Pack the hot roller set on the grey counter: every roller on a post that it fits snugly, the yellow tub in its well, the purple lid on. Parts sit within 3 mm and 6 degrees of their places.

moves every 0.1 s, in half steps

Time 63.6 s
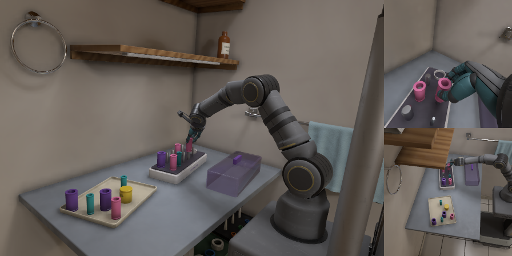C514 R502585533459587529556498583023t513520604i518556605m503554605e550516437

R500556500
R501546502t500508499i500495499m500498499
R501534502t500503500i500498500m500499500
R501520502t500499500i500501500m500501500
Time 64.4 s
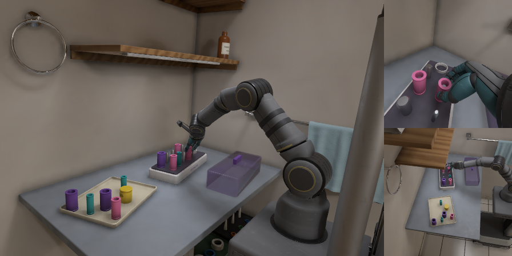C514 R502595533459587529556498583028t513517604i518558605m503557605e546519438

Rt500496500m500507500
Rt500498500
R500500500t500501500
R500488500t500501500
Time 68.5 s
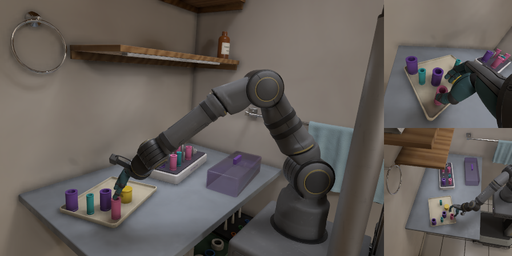C514 R449596424452587493485500599040t513513604i518566605m503565605e543512406

R501524502t500503500i500497500m500497500
R501534502t500505500i500495500m500495500
R499536503t500505500i500495500
R499536503t500505500i500495500m500495500
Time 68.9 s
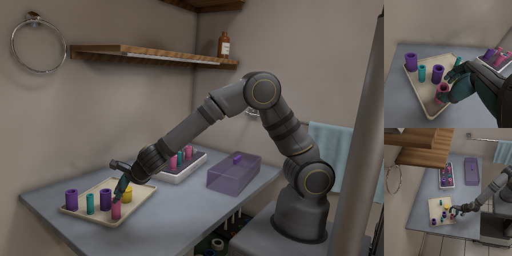C514 R449601424452587493485500599032t513517604i518561605m503561605e541513406

R501532502t500504500i500495500m500495500
R501520502t500504500i500495500m500495500
Rt500504500i500495500m500495500
R501504502t500499500i499500500m500495500
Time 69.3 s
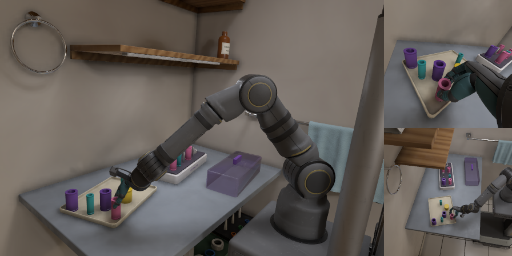C514 R449605424452587493485500599025t513519605i518557606m503556605e539515405

Rt500503499i500497499m500500499
Rt500508498i500495498m501500499
Rt500513497i500493498m501499499
hold
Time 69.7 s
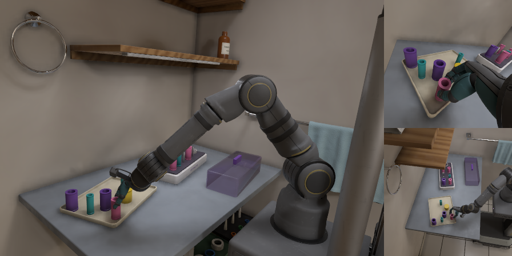C514 R449605424452587493485500599023t513520604i518556605m504556605e538515405

R501496502t501511498
R501480502t501510498m500497499
R501460506
R507436521500502500500
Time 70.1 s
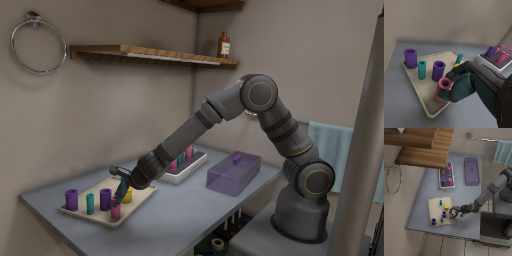C514 R449603424452587493485500599023t512521604i518556605m504556605e540514405

R514422542500504500500
R523418572500508500500
R532424596500510500500
R540434615500512500500
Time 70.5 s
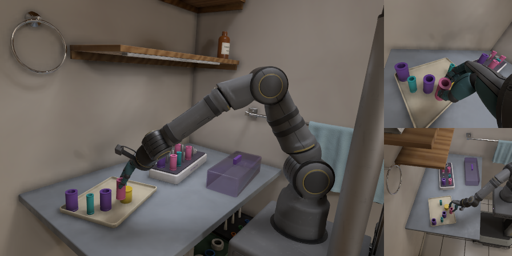C514 R452591433451587494488500599023t512521604i518556605m504556605e547509409

R543442625500514500500
R543450629500514500500
R544456631500514500500
R543462634500514500500
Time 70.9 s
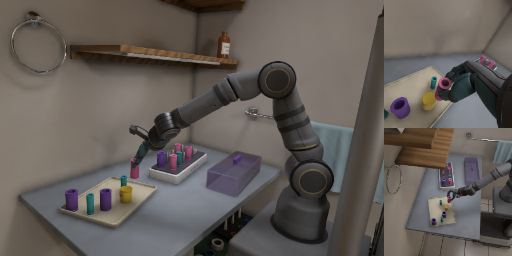C514 R458582453451587498495500600023t512521604i518556605m504556605e553506413

R543464634500514500500
R543468634500514500500
R544472635500516500500
R546476634500516500500
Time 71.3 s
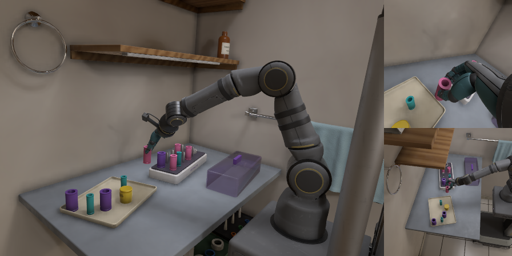C514 R465577474451587502503500600023t512521604i518556605m504556605e555506417

R546478634500516500500
R545482633500514500500
R542486632501514502500t502510498
R539494622501512502500
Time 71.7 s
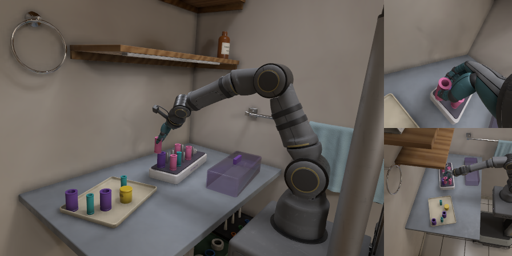C514 R472574495452587505511500599023t513521604i518556605m504556605e554508424

R537500610502512499500
R533506594502510499500
R527512579502508499500
R519518560500506500500
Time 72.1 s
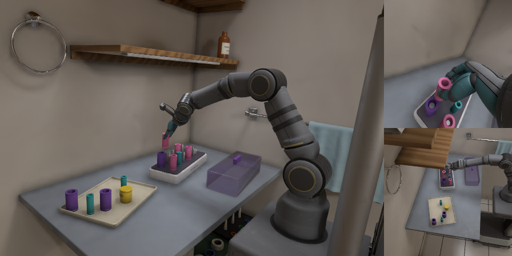C514 R478575512452587509517500599023t513521604i518556605m504556605e553511430

R513524541500504500500
R507518521
R503510510501502502500
hold
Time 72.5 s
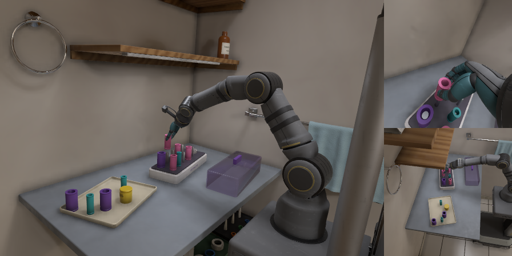C514 R479578517452587509519500598023t513521604i518556605m504556605e551513433

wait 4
R500500500
hold
hold
R500514500498500496500
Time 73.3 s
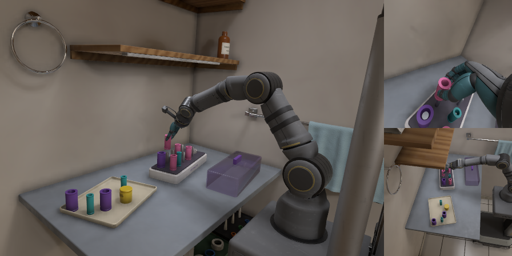C514 R479578517452587510519500598023t513521604i518556605m504556605e551513433

R501526502497500495500
R501540502
R501548502
R502554499
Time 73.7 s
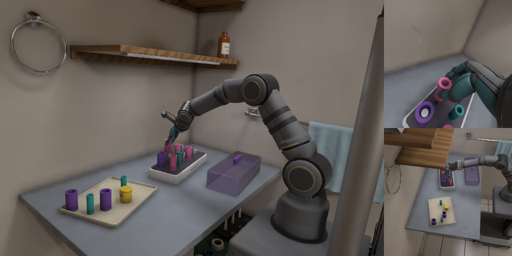C514 R479584517454588509519500598023t514521604i518556605m504556605e549515434

R500558500
R501554502
R500548500t500508499i500495499m500498500e486514508
R501534502t500503500i500498500m500499500
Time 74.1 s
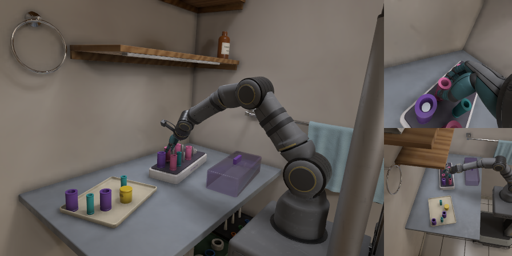C514 R479593517454588509519500598023t513520605i518556605m504555605e546517435

R501522502t500499500i500501500m500501500
Ri500501500m500502500
Rt500499500i500502500m500503500
Rt500498500i500503500m500503500
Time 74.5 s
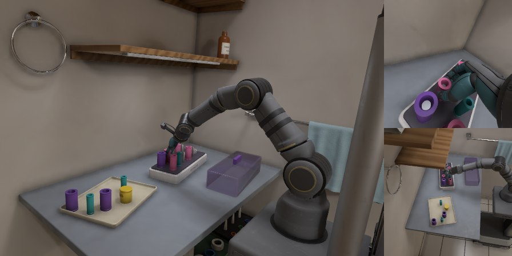C514 R479595517454588509519500598028t513518605i518558605m504558605e546518436

Rt500496500i500505500m500506500
Ri500505500
Rm500506501
Rt499500500m500506501
R501496502m500506501
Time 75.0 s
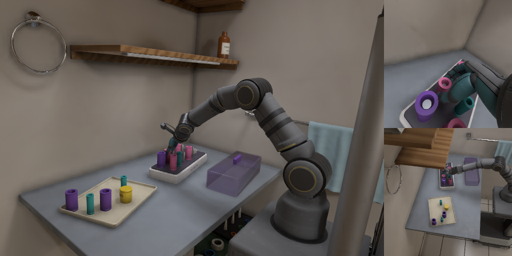C514 R479595517454588509519500598035t513515605i518563605m504561605e545518436

R500476500i499500500
R495454491t500502500i499498500
R477440467500496500500t500501500m499502500
R457440434500494500500i500499500m500498500
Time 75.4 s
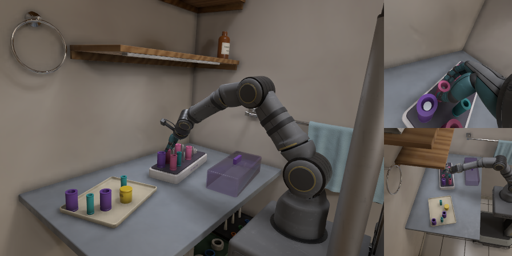C514 R478589515454588509519500598036t513516605i517562605m504566606e547516434

R437456405500492500500m500497500
R424474386501492502500m500497500
R419496378501490502500
R416508375499490503500
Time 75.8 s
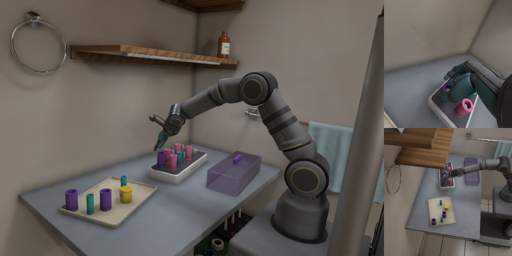C514 R467584499453588507515500599034t513516605i518562605m503563606e546513427

R418520374498490501500
R419528378498490501500
R424532386500490500500
R433536398501492502500
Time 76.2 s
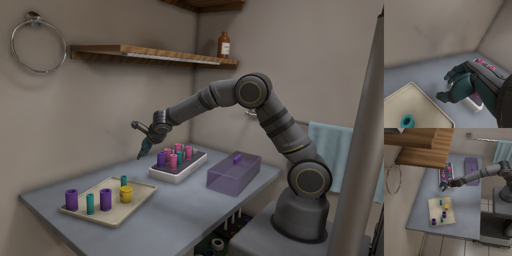C514 R454588479452588504509500600034t513516605i518562605m503562606e541515420

R444536414501492502500e467522477
R454536429
R466536450
R476532465498496501500
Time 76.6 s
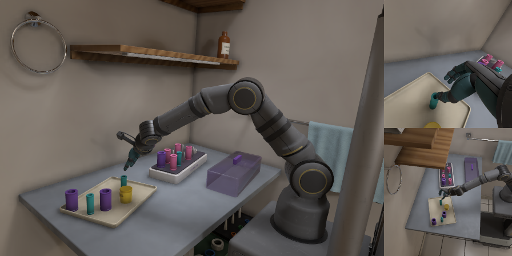C514 R446594467452588503506500600034t513516605i518562605m503562606e536518416

R488522482
hold
hold
hold
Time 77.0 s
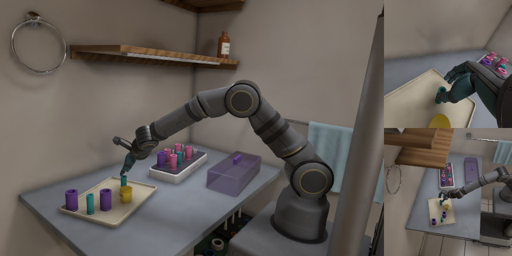C514 R444596464452587502505500600034t513516605i518562605m503562606e534520415

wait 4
R502500504
hold
hold
hold
R501500502
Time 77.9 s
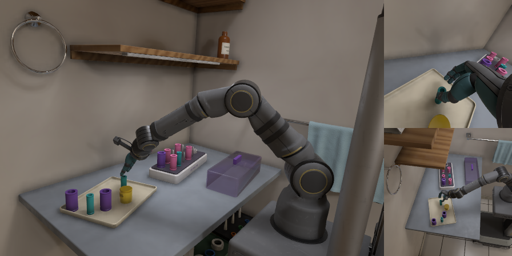C514 R445596464452587502505500600034t513516605i518562605m503562606e534520415

R500510500
R500522500t500503500i500497500m500497500
R500532500t500505500i500495500m500494500
R501536502t500505500i500494500
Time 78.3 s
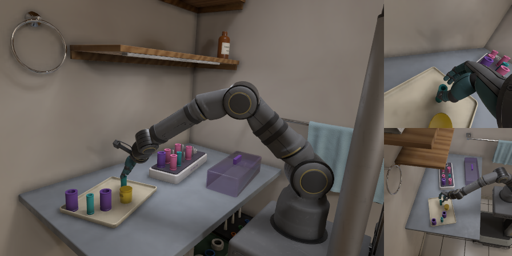C514 R444600464452588502505500600027t513519605i518559605m503559606e533521415

R501534502t500505500i500494500m500494500
R501532502t500505500i500494500m500494500
Rt500505500i500494500m500494500
Rt500503500i500494500m500494500
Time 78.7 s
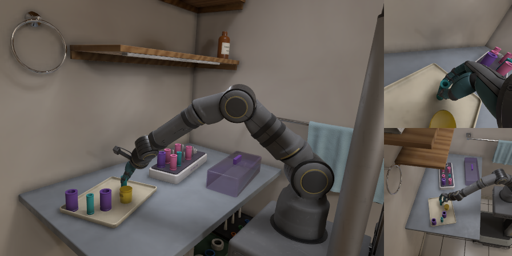C514 R444604464452587502505500600017t513523605i518553606m503552606e531523415

R501504502t500504499i500498499m500499499
Rt500508497i500496498m500499498
Rt500513496i500494497m500498498
hold
R501490502t500511497i499493498
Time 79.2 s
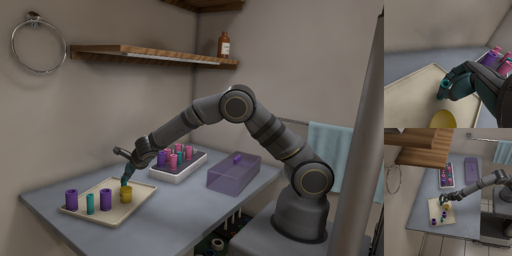C514 R444605464451587502505500600016t513524604i518552605m503552605e531523415

R501470502
R508440510500504500500
R521408522500510500500
R541394541500520500500
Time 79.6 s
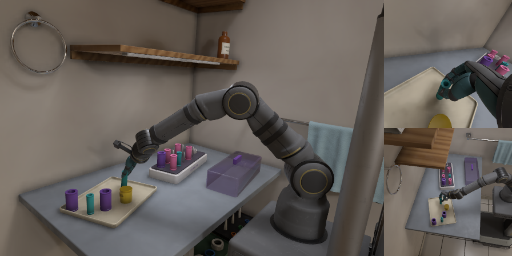C514 R445598465452587503506500600016t512524604i518552605m503553605e534520415

R560394563500532500500
R576408581500540500500
R587422592500546500500
R593436600500550500500
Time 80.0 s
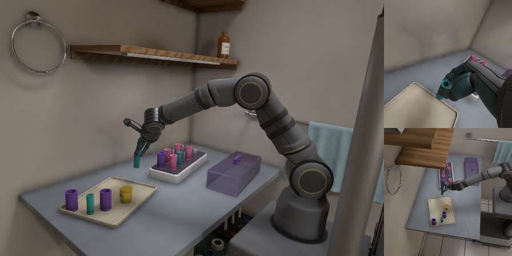C514 R456582477453587512525500597016t512524604i518552605m503553605e541514417

R597448602500550500500
R598458604500552500500
R599466606500552500500
R599474606500552500500
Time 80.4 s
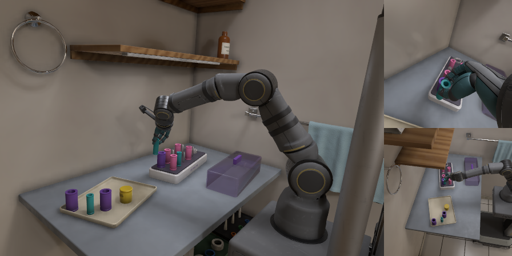C514 R471575493458587525551500586016t512524604i518552605m503553605e544512420

R596482605500552500500
R593488600500550500500
R585496593500546500500
R577504583500540500500
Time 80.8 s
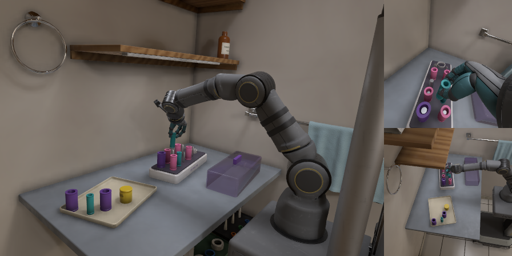C514 R486572510466587535573501569016t512524604i518552605m503553605e543514425

R566514571500534500500e490524540
R551522556500528500500e491524534
R535528540502520499500e490520528
R522526524502512499500
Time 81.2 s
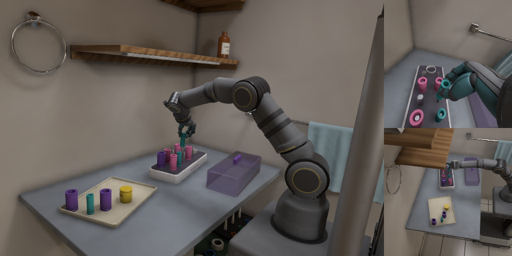C514 R495575520472587540583501555016t512524604i518552605m503553605e542518430

R511518512
hold
hold
hold
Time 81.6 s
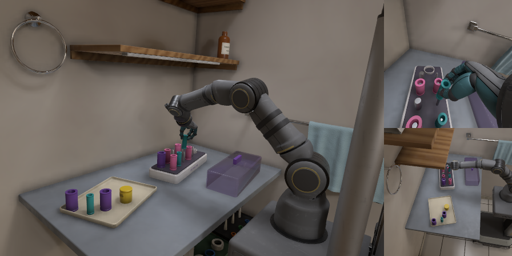C514 R497577521474587541585500553016t512524604i518552605m503553605e541519431

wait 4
R500498500
hold
hold
R501512502494500497500t502510498m501496499
R500526504490500494500
R501540506490500494500
R500548504
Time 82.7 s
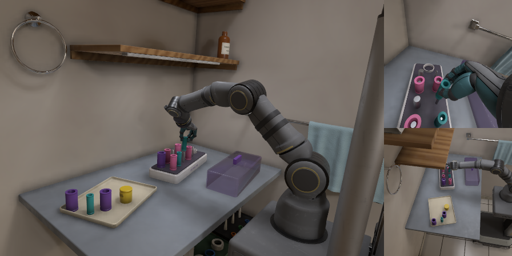C514 R497580522476589538585500553016t513524605i518552605m504552605e540521433

R501554502
R500558500
R500554500
R500548500t500508498i500494498m500498499
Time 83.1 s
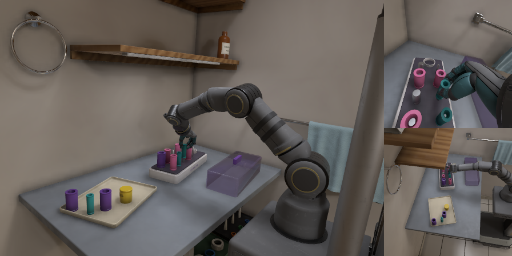C514 R497589522476590537585500553016t513524605i518552605m504552605e538524434

R500534500t500503500i500498500m500499500
R500522500t500499500i500501500m500501500
Rt500499500i500501500m500501500
R501504502t500498500i500502500m500502500
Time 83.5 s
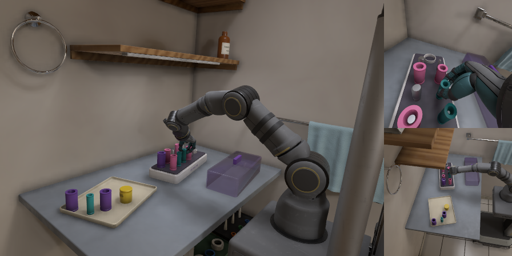C514 R497594522476590537585500553019t513523605i518554606m504554606e537525434

Rt500498500i500503500m500503500
Rt500495500i500506500m500507500
Rt500496500
Rm500503500
